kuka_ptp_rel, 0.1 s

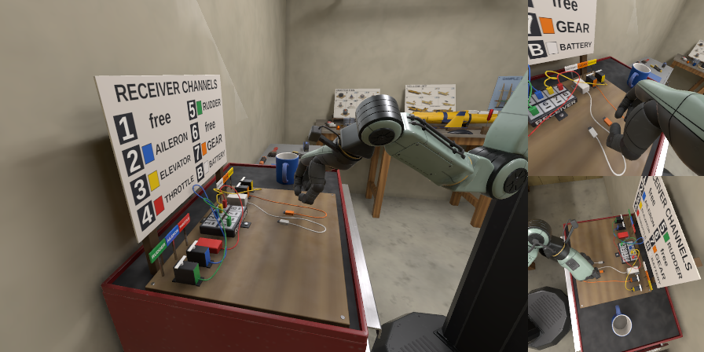R joints 7 17 103 -39 -100 89, 613 -201 58, 35 -8 -93, -24 -97 -1, 3, tips 22 40 129, 24 73 131, 8 52 90, -13 48 80. Torso joints 769. Camera 888 269 345, -33 -86 -38, -93 37 -2

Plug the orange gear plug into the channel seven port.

PTP_REL {A1 -0.54, A2 0.07, A3 -1.15, A4 -1.54, A5 -1.23, A6 5.53}
GRIP(3.9)
